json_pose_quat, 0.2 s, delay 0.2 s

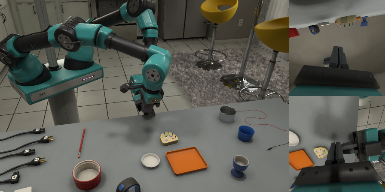R 764 23 919, -22 0 -98, -86 46 20, 1. L 762 52 884, 88 -43 -18, 47 82 32, 1. Camera 1306 -515 1451, -61 59 -53, 69 72 1
{"right": {"position": [0.764, 0.023, 0.919], "rotation": [0.095, 0.514, -0.850, -0.058], "gripper": 0.001}, "left": {"position": [0.762, 0.052, 0.884], "rotation": [0.639, 0.295, 0.709, -0.038], "gripper": 0.001}}

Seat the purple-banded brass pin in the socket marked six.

{"right": {"rotation": [0.095, 0.514, -0.851, -0.058], "gripper": 0.000}, "left": {"position": [0.761, 0.052, 0.884], "gripper": 0.009}}
